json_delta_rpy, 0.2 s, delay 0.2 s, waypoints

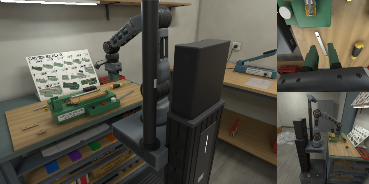R 369 31 143, 0 1 -100, 100 10 0, 25. Base. Camera -452 576 467, 68 -62 -39, -68 -74 -2

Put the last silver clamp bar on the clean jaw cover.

{"arm": {"position": {"x": -6.5, "y": -73.3, "z": -56.4}, "rotation": {"roll": -0.4, "pitch": -0.3, "yaw": 3.0}, "grip": 0.32}, "base": {"forward": 0.1, "left": 0.0, "turn_left": 0.0}}
